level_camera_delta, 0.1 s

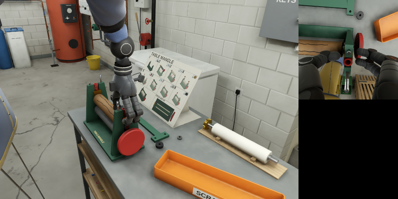R -83 418 669, -1 100 0, 57 0 -82, 41, tips 0 -33 158, 15 31 160, -15 31 160. Camera 581, 1 45 89, 100 -2 0

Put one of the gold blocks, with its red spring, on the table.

R500500500500500500493t500506500i500495500m500495500
